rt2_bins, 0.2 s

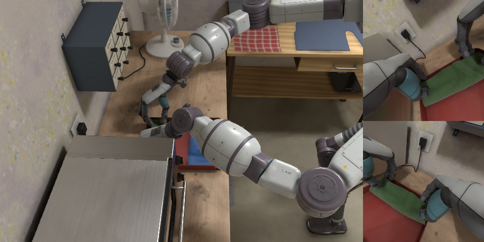R 926 94 873, -4 28 -96, 97 24 3, 30, tips 21 33 153, 30 82 155, 6 85 155. L 919 272 875, 13 4 -99, -99 -8 -13, 28, tips 22 -34 153, 30 -82 155, 6 -82 154. Base. Camera 700 984 1855, 9 -67 -74, -100 -9 -4

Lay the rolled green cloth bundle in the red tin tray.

0 130 129 128 130 117 128 185 128 128 128 128 128 128 128 128 128 130 128 128 129 121 128 195 128 128 128 128 128 128 128 128 128 128 128 128
